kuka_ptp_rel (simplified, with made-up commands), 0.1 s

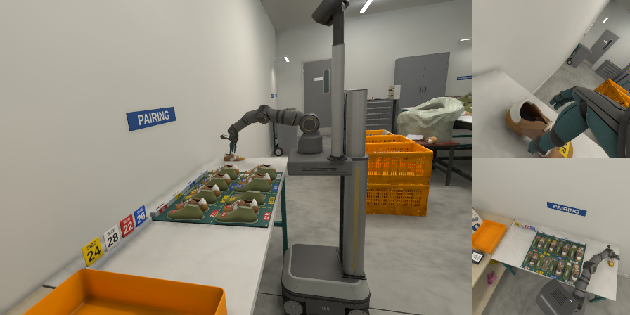R joints 4 70 -39 56 5 37 79, 612 -311 64, 24 0 -97, 0 -100 0, 70, tips 13 -2 105, 18 80 105, 3 81 105. Torso joints 586. Base. Camera 92 1368 464, 27 -93 -24, -96 -26 -9

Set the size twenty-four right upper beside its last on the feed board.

PTP_REL {A1 0.13, A2 1.14, A3 0.03, A4 -0.24, A5 0.16, A6 -0.94, A7 0.60}
GRIP(70.3)
